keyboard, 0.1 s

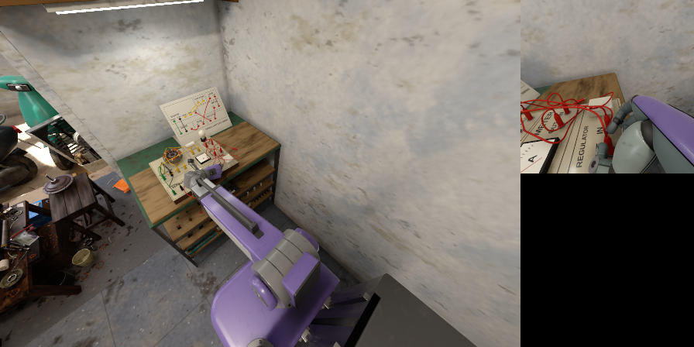R -266 745 679, -28 67 69, 93 0 37, 2, tips 21 30 105, 18 63 104, 7 32 73, -8 29 68, -17 30 59. Base. Head -42 50. Camera 1673, 0 76 65, 100 0 0

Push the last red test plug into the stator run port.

> thumb -1 1 -1 little 0 1 5
